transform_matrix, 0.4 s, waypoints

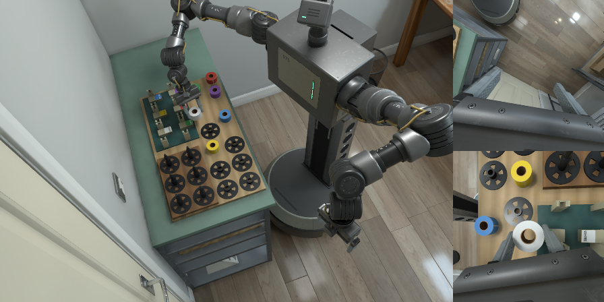R 416 -366 110, 5 42 -91, 99 -12 0, 54. L 439 490 366, 0 0 -100, 0 100 0, 110. Base. Camera 834 691 1500, -24 -48 -84, -79 60 -12
right matrix: 0.110 0.993 0.049 0.416 0.899 -0.120 0.422 -0.366 0.424 -0.003 -0.905 0.110; gripper: 0.054
left matrix: -1.000 0.000 -0.001 0.439 0.000 1.000 0.000 0.490 0.001 0.000 -1.000 0.366; gripper: 0.110
base: 0.000 0.000 0.000

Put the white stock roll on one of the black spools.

right matrix: 0.242 0.963 0.117 0.513 0.870 -0.269 0.412 -0.265 0.429 0.002 -0.904 0.161; gripper: 0.051
left matrix: -1.000 0.000 0.000 0.438 0.000 1.000 0.000 0.490 0.000 0.000 -1.000 0.366
